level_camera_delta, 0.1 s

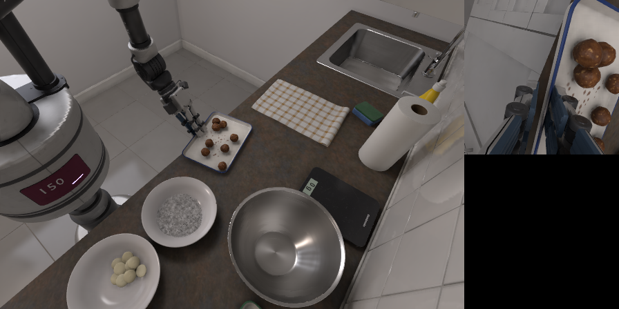R -96 650 574, 53 80 -28, 71 -60 -37, 16. Camera 663, 3 81 58, 100 -4 0

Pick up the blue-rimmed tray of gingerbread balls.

R501501500498500496500
